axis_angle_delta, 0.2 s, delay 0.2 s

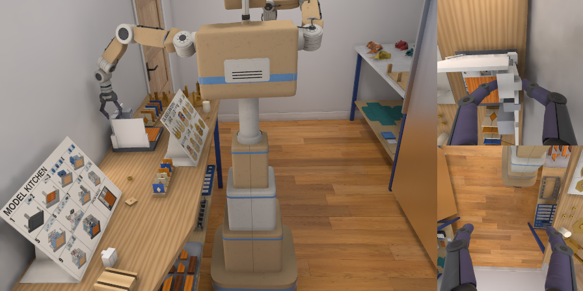R 392 -119 398, 0 0 -100, 0 100 0, 126, tips 0 -74 146, 0 74 147. L 118 740 197, 0 0 -100, -1 100 0, 35, tips 0 26 145, 0 -26 146. Base. Camera -1586 -21 959, 87 10 -49, 8 -99 -7

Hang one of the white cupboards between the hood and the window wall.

right position: 0.0 0.0 0.0; rotation: -0.27 0.95 -0.15 0.1; index: 0.0 0.0 0.0
left position: -0.1 -0.1 -0.6; gripper: 2.1; thumb: 0.0 -1.5 -0.5; index: 0.0 2.4 -0.8
base: 0.0 0.0 0.0
